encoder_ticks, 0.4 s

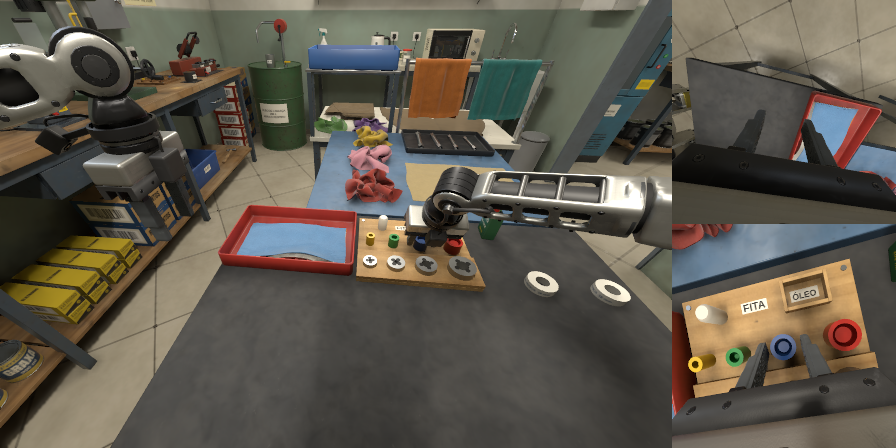R joints 88 40 -104 92 -116 64 67, 563 -201 33, 42 -4 -91, -11 -99 0, 44. L joints 103 54 -90 102 100 -99 -48, 437 253 193, 0 -1 -100, 99 -10 0, 50. Torso joints 374. Base. Head 0 39. Camera 126 0 438, 78 0 -63, 0 -100 0
3053,2507,870,3098,733,2772,2809,44,3224,2668,1028,3208,3190,921,1507,50,374,0,0,2048,2048,2492

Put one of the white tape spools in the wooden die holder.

3087,2534,889,3125,764,2807,2787,44,3224,2667,1028,3208,3190,921,1508,50,374,0,0,2048,2049,2492
